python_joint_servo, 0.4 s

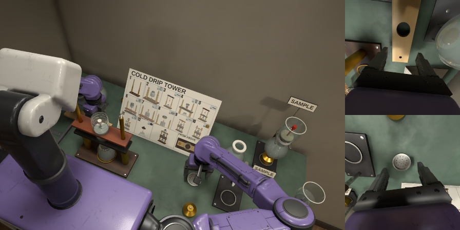R joints 96 64 60 120 -77 -80 64, 411 -252 775, 0 0 -100, -27 96 0, 78. L joints 98 51 57 101 -70 -74 -26, 491 257 764, 0 0 -100, 100 -7 0, 76. Torso joints 701. Base. Camera -60 -224 1729, 59 14 -79, 37 -92 11
right.servo_j([1.676, 1.115, 1.047, 2.090, -1.352, -1.390, 1.123])
right.gripper.move(0.078)
left.servo_j([1.705, 0.899, 0.994, 1.759, -1.215, -1.289, -0.448])
left.gripper.move(0.076)
torso.move(0.701)
base.move(0.000, 0.000, 0.000)

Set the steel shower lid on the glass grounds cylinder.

right.servo_j([1.666, 1.110, 1.042, 2.082, -1.368, -1.377, 1.122])
